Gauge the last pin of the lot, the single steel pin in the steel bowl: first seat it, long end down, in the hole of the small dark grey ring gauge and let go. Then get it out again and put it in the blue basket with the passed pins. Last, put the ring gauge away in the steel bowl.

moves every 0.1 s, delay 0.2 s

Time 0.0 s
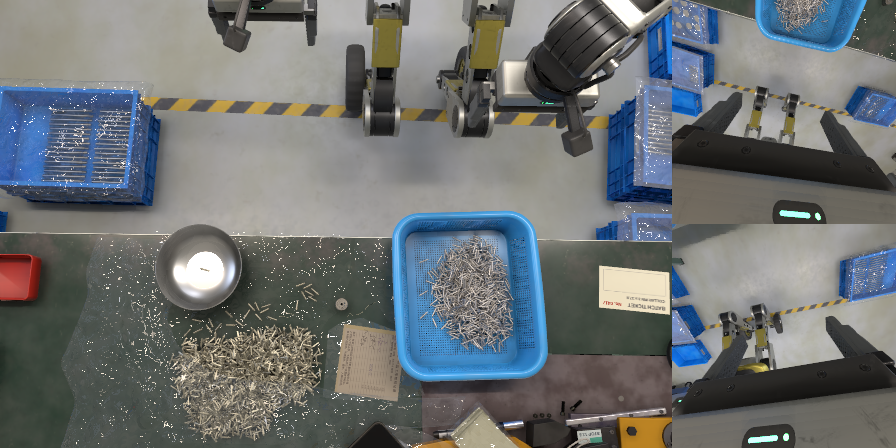C578 R477688352500600500400500501110e451651416 L564684319500600500400500501110e617645365

hold
R499500500
R497500500499502500500
R493500499498504499500
R487501498497507499500
R482502497495510498500
R478503497494513497500
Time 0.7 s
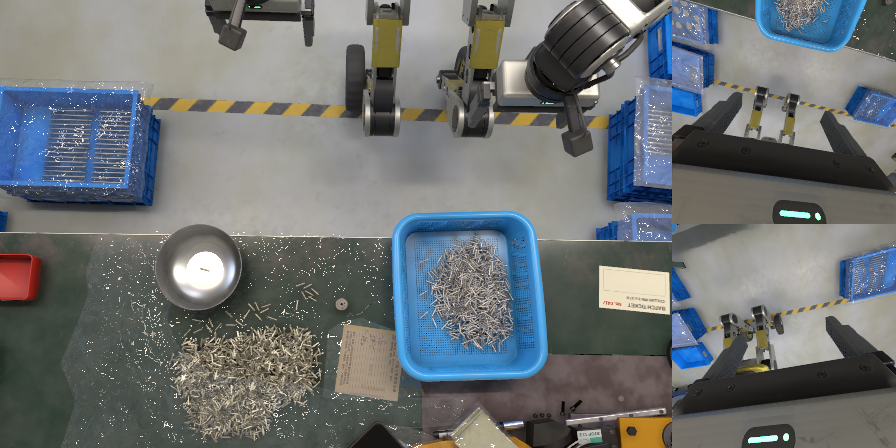C578 R475688352501600498400501505110e449653418 L564684319500600500400500501110e617645365

R474505496494515497500e485521508
R471507495494517496500e483525507
R468510494493519495500e483529507
R467513493493521494500e483532506
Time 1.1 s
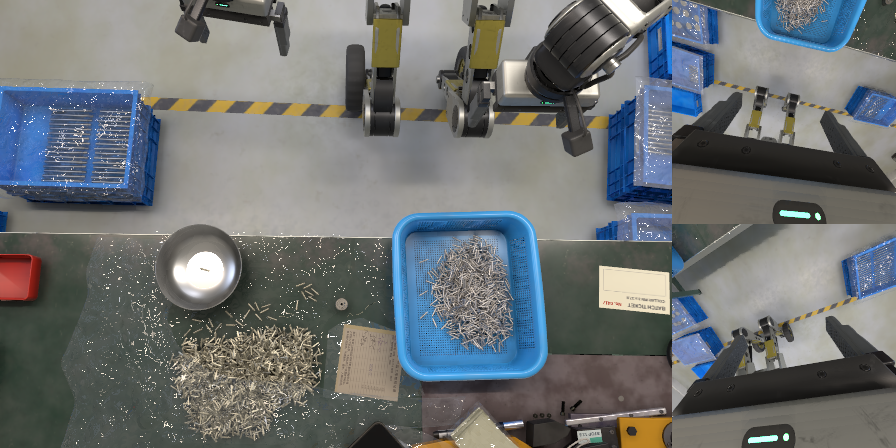C578 R465690350504599489403507525110e443662421 L564684319500600500400500501110e617645365

R468518490493521493500e483536503
R470522486494522493500e484538499
R473525483494522492500e485542492
R478527478495522492500e487543487
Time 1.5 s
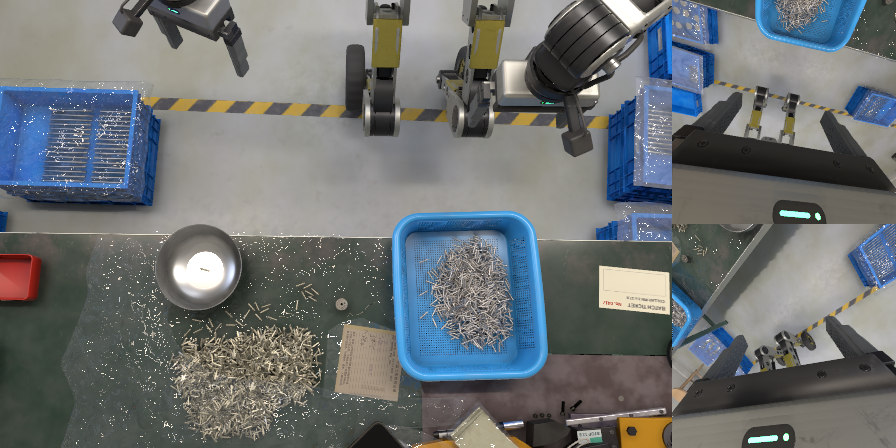C578 R451696346509597477417520552110e436677423 L564684319500600500400500501110e617645365

R485529472496521492500e490542480
R492530466496520492500e493540474
R500529461497518492500e498540467
R508526457498516493500e502534460 Le500500500
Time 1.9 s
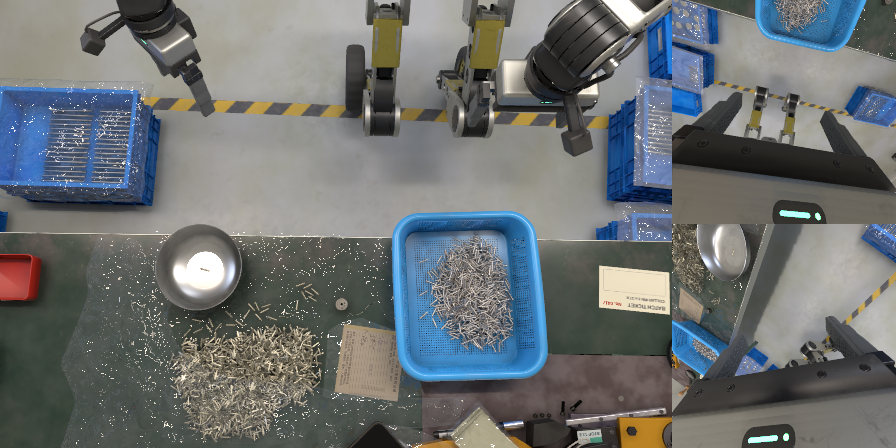C578 R443707337512594468438532572110e432691417 L563684319500600500400500501110e617645365

R515522453499514494500e506526456
R521518453501511495500e510517453
R524518456504508497500e513509454
R525516461506505499500e514500459
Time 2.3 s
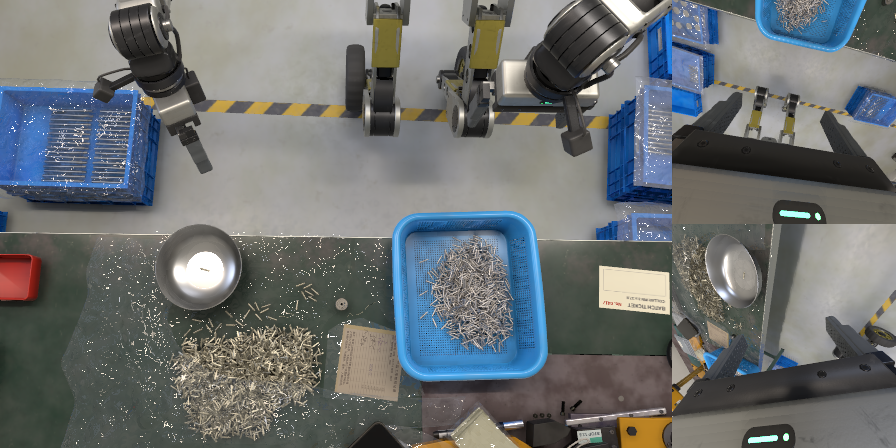C578 R447719316514592462464540584110e434708395 L563684319500600500400500501110e617645365

R523514467507503501500e515494463
R519511473508502503500e516490466
R515507477508502504500e516486470
R511503479508503506500e517483471
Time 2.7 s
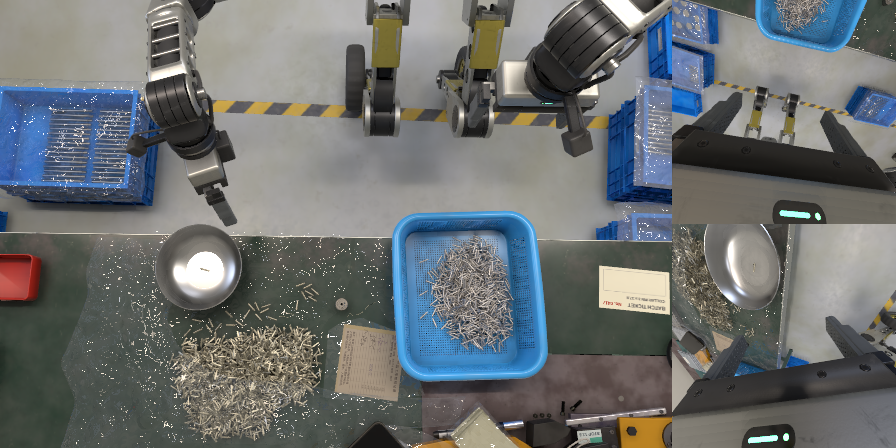C578 R458726300512595471470532590110e441706378 L564684319500600500400500501110e617645365

R507499482507503508500e518479475 Le500500500
R504495484506504510500e518477478
R500491487504504511500e517478481
R496490489504504511500e516478486
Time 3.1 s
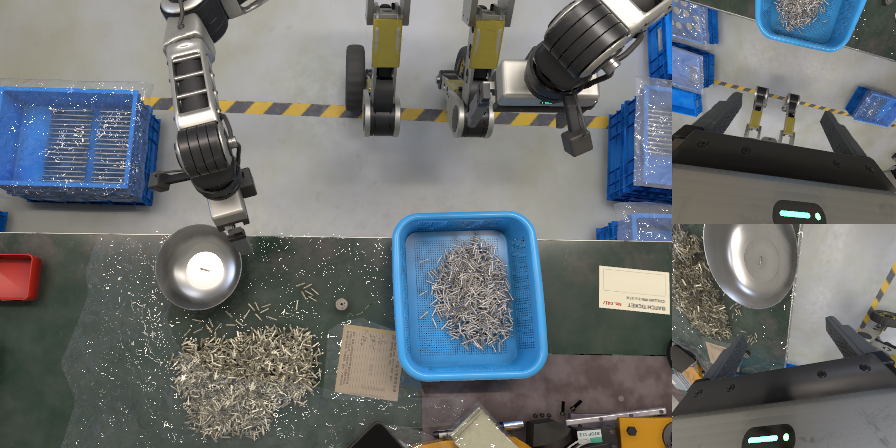C578 R462727292503598481471519594110e447700369 L564684319500600500400500501110e617645365

R491489492503505511500e514478489
R489488494503505510500e513479493
R488489496502505510500e512481493
R487489497502504509500e510486496
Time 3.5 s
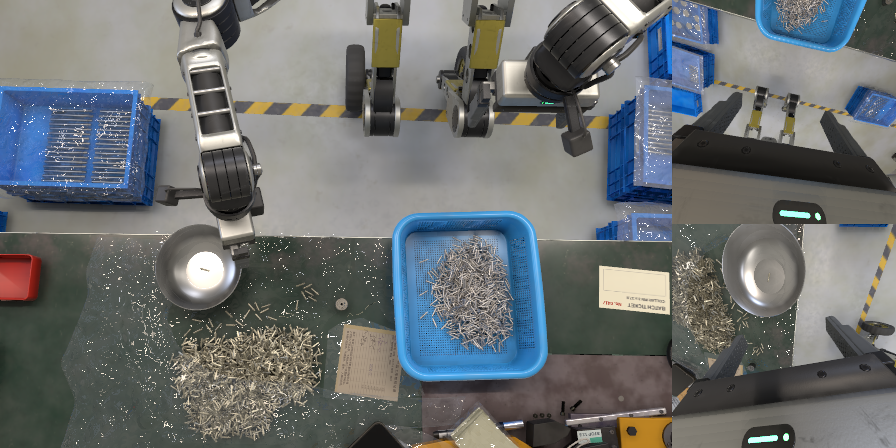C578 R460722287484598488477508597110e455688361 L564684319500600500400500501110e617645365

R487489499501504508500e508488496
R488490500501504507500e507489497
R490492500501503506500e506490498
R491493500501502504500e505492499
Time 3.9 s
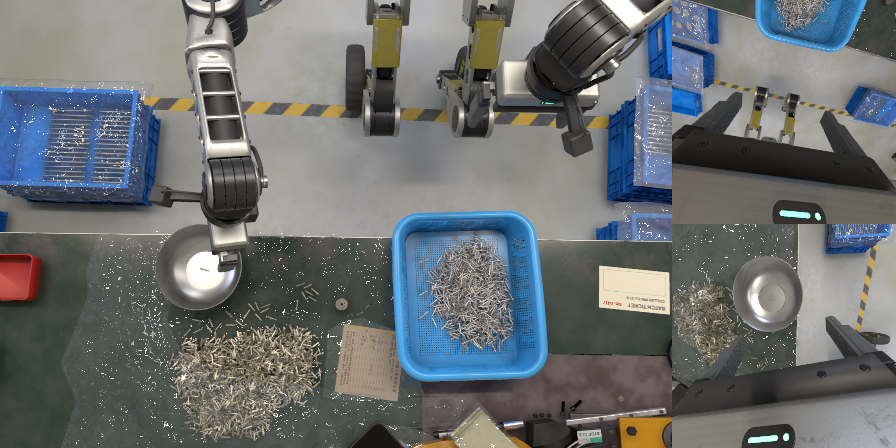C578 R454718286471595492482503598110e459682360 L563684319500600500400500501110e617646365

R493494500500502503500e503494499
R496497500
R498499500500501501500
hold
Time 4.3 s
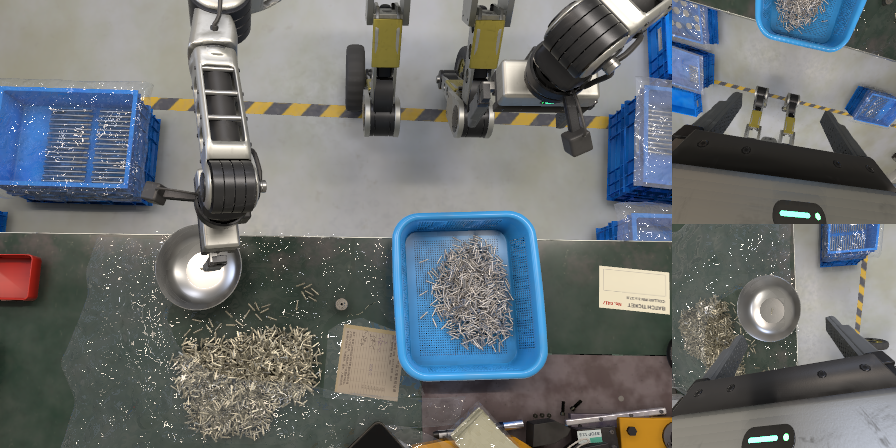C578 R451715286465593494486501599110e461680359 L563684319500600500400500501110e617645365

hold
R500501500500500500494 L499501500
R498506498499503500500 L496504499499499503500
R494514495498507500460 L490508497498498508486
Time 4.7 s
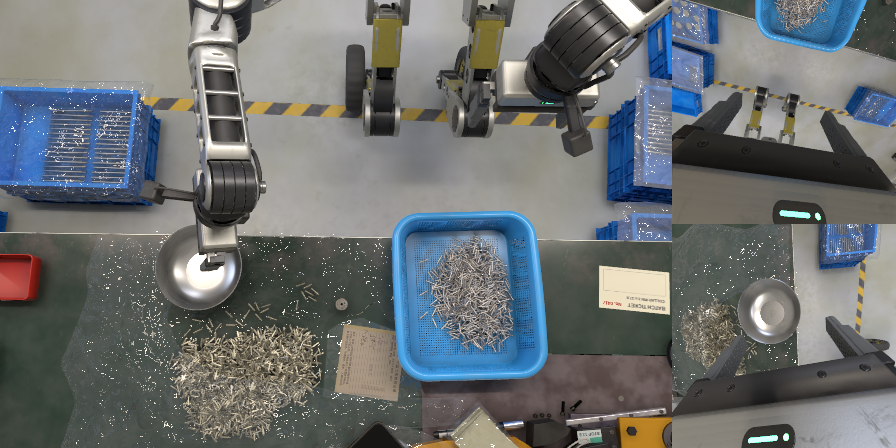C578 R451715286464593494486501599110e461680359 L563684319500600500400500501110e617645365

R489526490497511500460 L482514494496495515500e520509492
R485535486496514500460 L474520492495493521487e527513490
R484540484497512500466 L468524490494492526500
R484540485498509500500 L465525489493491529487
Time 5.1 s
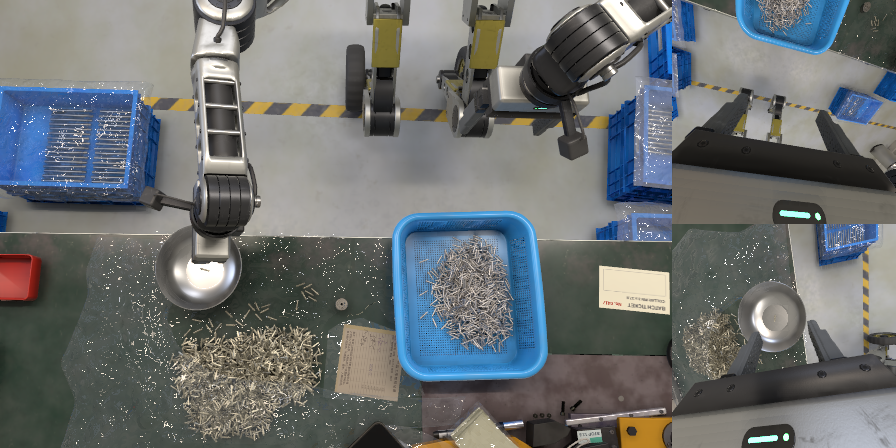C578 R446725282464593496502505600036e463685356 L556690317480598494402480495083e624649362

R487535488 L464526488492490530500
R490528491499501500500 L464526488492490530487e520514493
R494518494 L464525489492491530500e512512493
R497510497 L466523488492491530487e501507494
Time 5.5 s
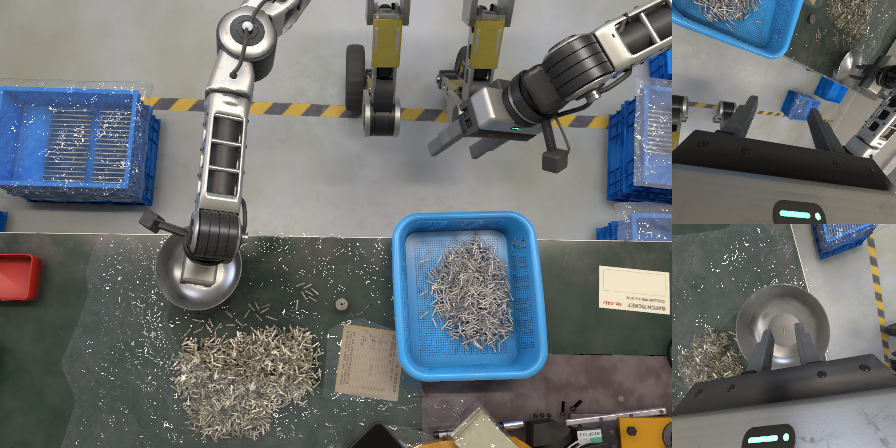C578 R440740277464593498510507599030e469693350 L541701312443580478421440487057e635655359

R499504498 L470521490493492527500e488498498
L474518494495493523500
L477516495495494521487e452478511
L478515492494494521500e444487506
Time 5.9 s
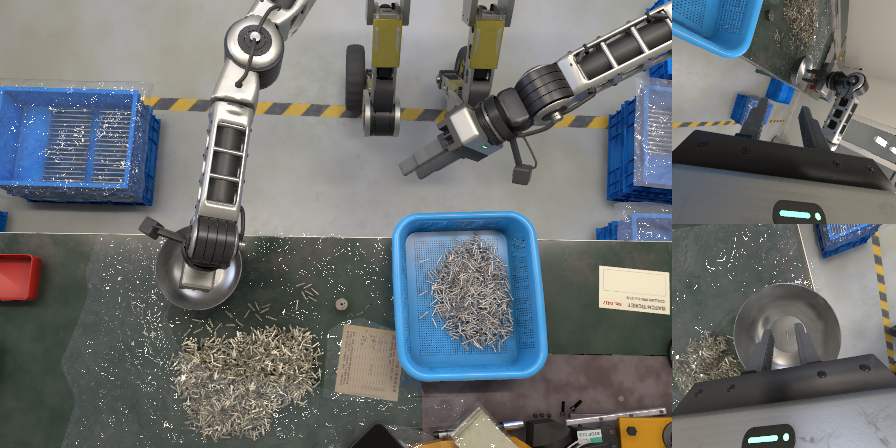C578 R440743276464593497510507599030e471694349 L527710308421550464452413486044e629654358

L479515489494493521500e453506493
L484512491495494517500e472517486
L490508494496495511500e487518487
L495503498498497506500e495510493
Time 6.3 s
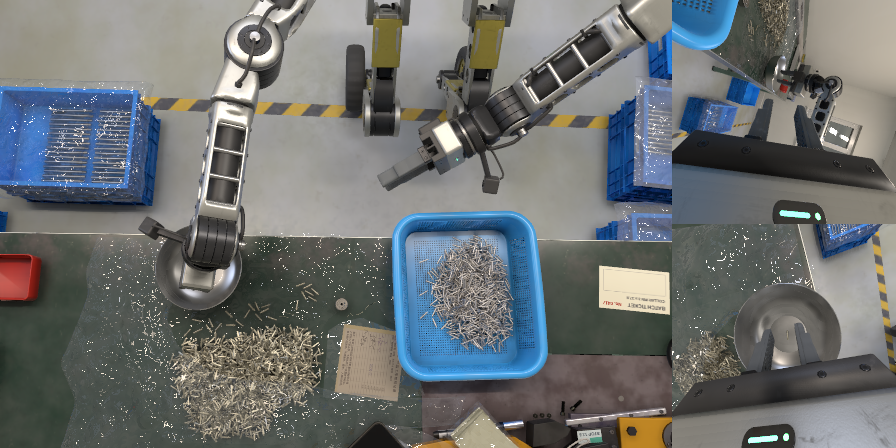C578 R440743276464593497510507599030e471694349 L519716305414525455477403490031e613652358

Le499503498
R500500500
hold
hold
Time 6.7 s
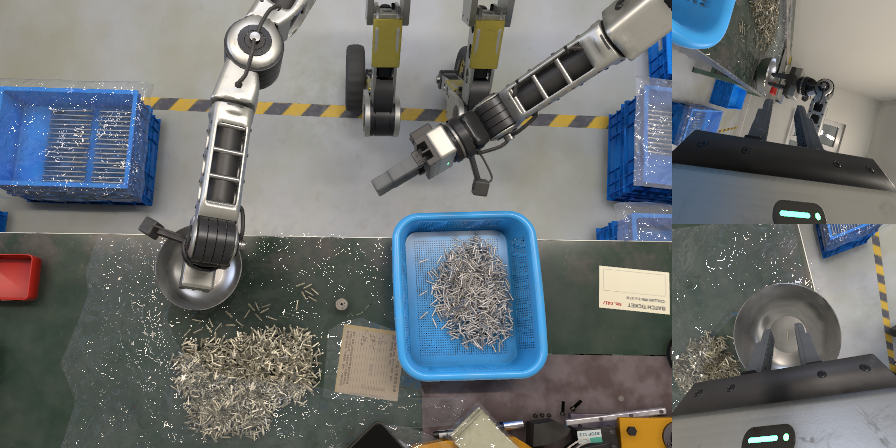C578 R440743276464593497510507599030e471694349 L517718304414517451485401491031e610657354

R500503500
R500506500500500500488
R500510499
R499513499500500499480
R499515499
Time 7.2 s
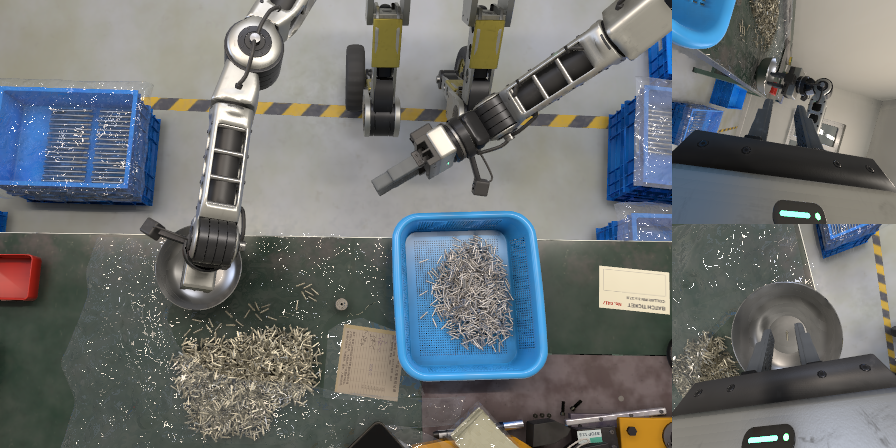C578 R440745276464593497510507599030e471696349 L517718304414517451485402491031e610657354

R499515499501500499500
R500513499
R501509499
R500506500 L500500500
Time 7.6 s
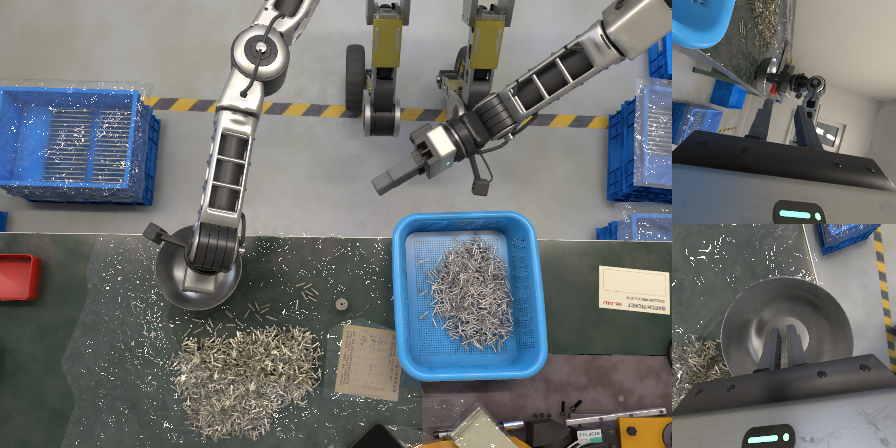C578 R439751276465594498510506599010e473699347 L517718304414517451485402491031e610657354

R500503500
R500502500
R500502500
R500502500
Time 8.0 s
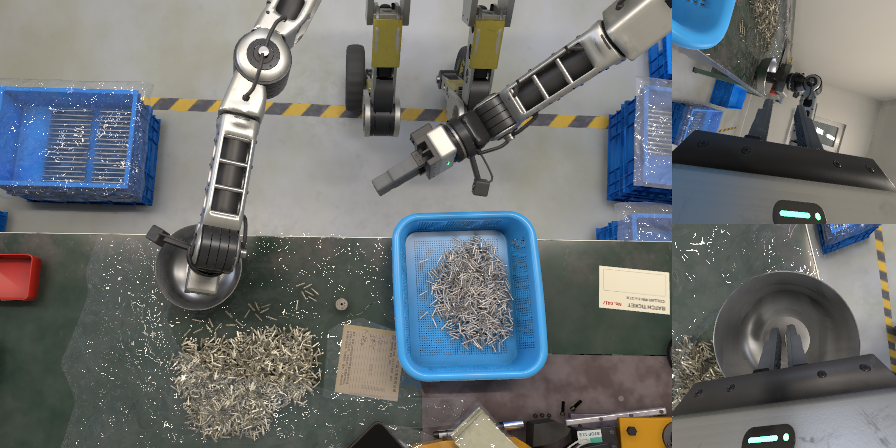C578 R439753276465594498510506599010e473700347 L517718304414517451485402491031e610657354

hold
hold
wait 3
R500501500
hold
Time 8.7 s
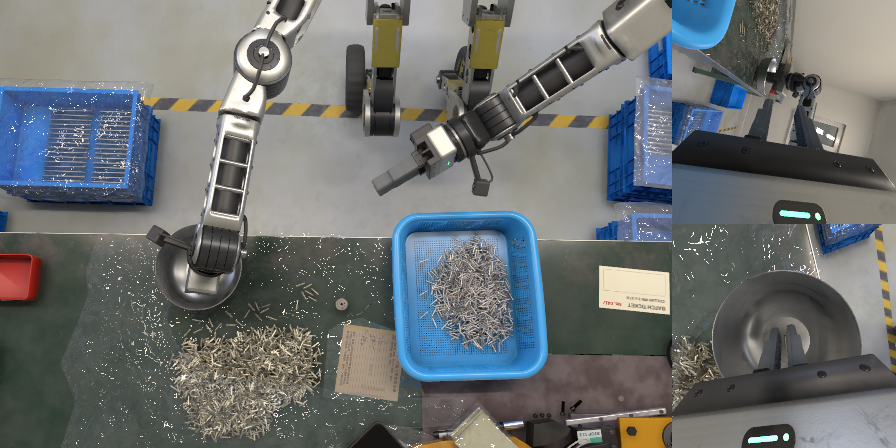C578 R439754276465594498510506599010e473700347 L517718304414517451485402491031e610657354

hold
R500502500
hold
hold
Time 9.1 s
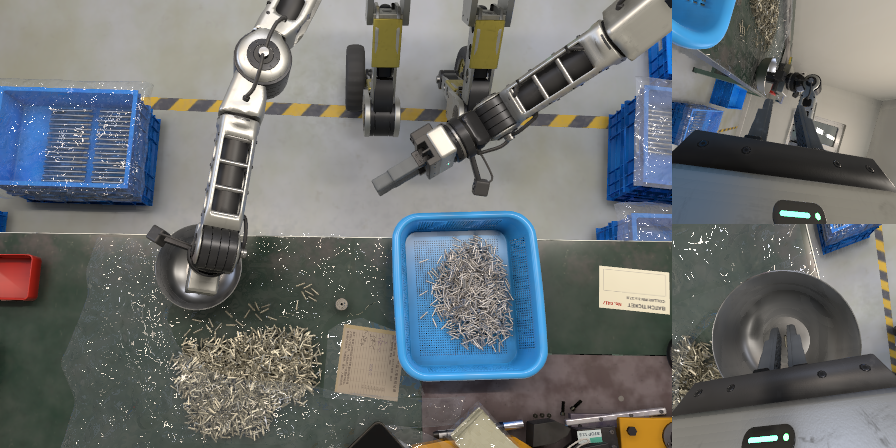C578 R439754276465594498510506599010e473700347 L517717304414517451485402491031e610657354

R500501500
R499500500500500500490
hold
hold
hold
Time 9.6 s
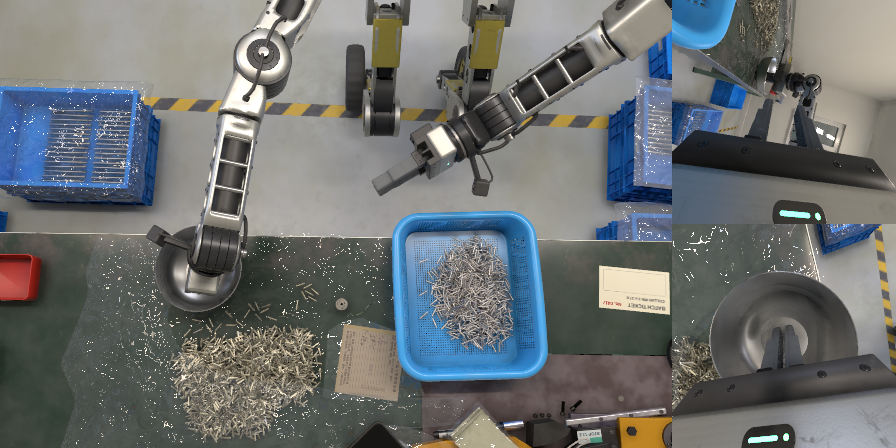C578 R439754276465594498510506599005e473700348 L517718304414517451485402491031e610657354

hold
hold
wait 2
R501496501 L497500498
R501492501 L493501496e500506495
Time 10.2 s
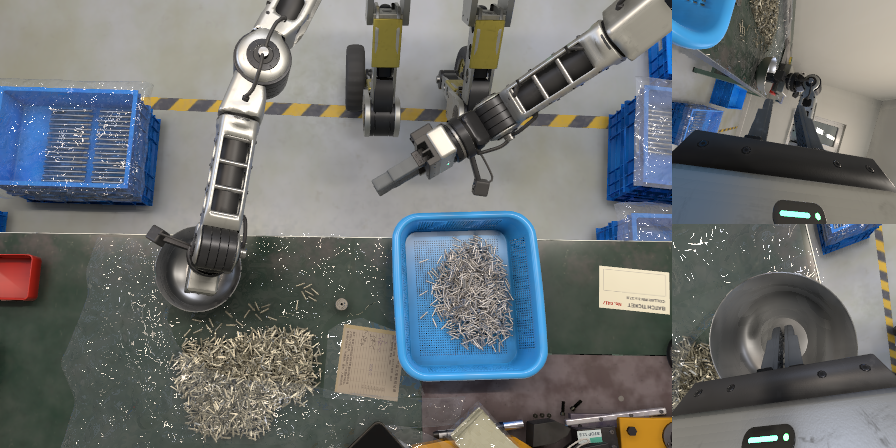C578 R439754276465594498510506599004e473700348 L517718304414517451485402491031e610657354

R502487502500500499500 L488503494e499512492
R505482503500498499500 L484503491
R512477504501495497500 L479504489
R519475504502492495500 L477504488e487517491
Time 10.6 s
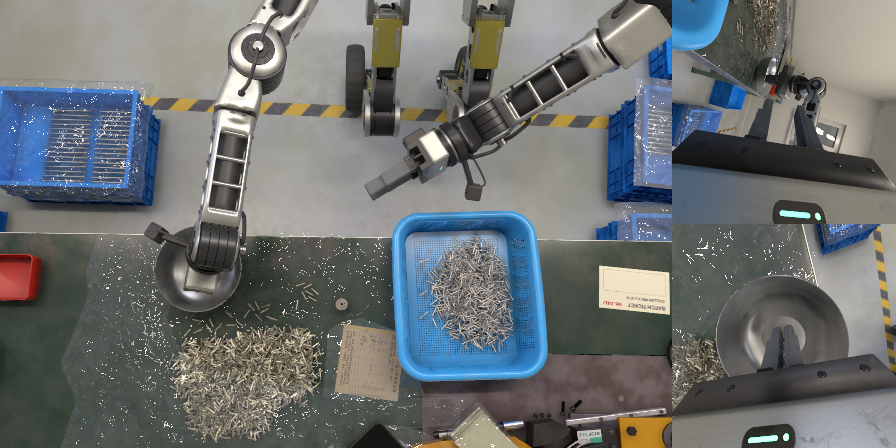C578 R440748276466594497509506599004e470697349 L513718301414517451485402492031e608661352

R528476503503488493500 L477505487e490520490
R534478504504484491500 L477504487
R537478504504483491500 L477504487
R538477504504483490500 L477504488e488523493
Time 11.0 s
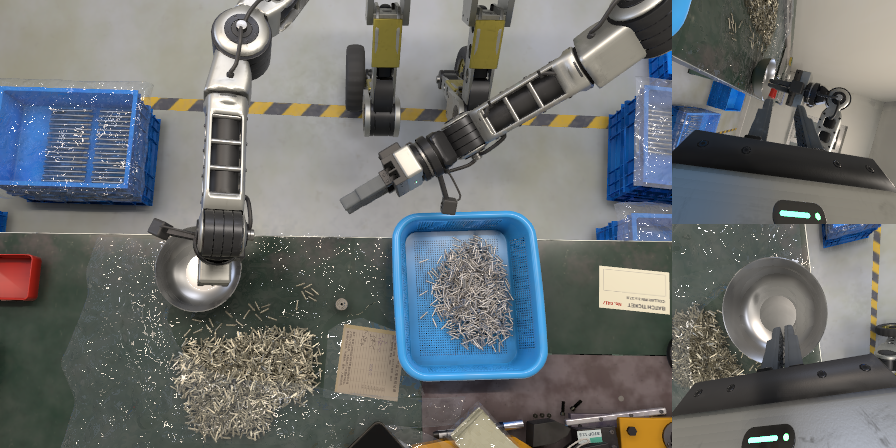C578 R452738278475597496491502600004e466691352 L503720295414517451485402491031e603669348

R539477504504482490500 L477504487e488525493
R538477504504482490500 L478503487e485522496
R534479504503484491500 L479502489e483518499
R530482504503486492500 L482502490e485517500
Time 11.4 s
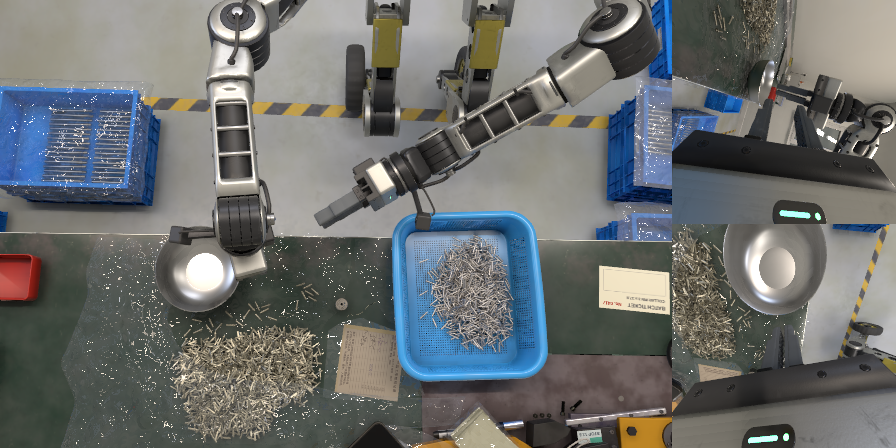C578 R468728280490599497465500594004e467687352 L492722290414517451485402491031e596679346

R522488503503490494500 L487501492e489513500
R514492501502494497500 L492500495e493508500
L496499498e497504500
R501499500500499499500 Le499502500
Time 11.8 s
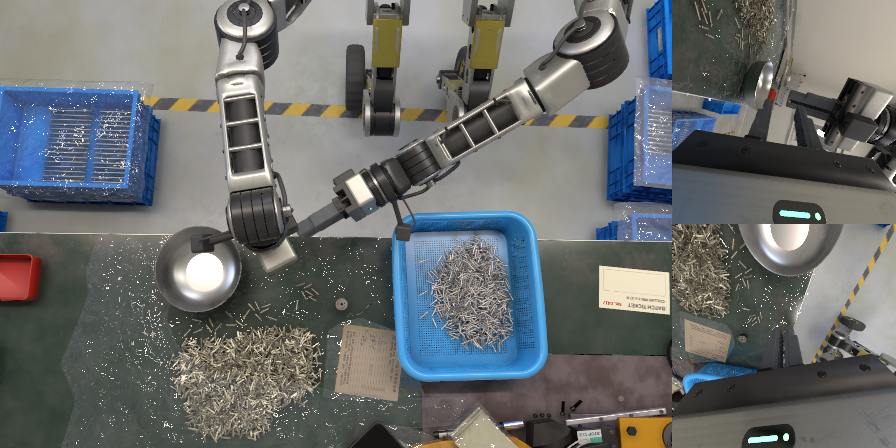C578 R478722281499600500451500587004e471684351 L486722286414517451485402491031e591685346

hold
hold
L494501495
R500500500 L489502491
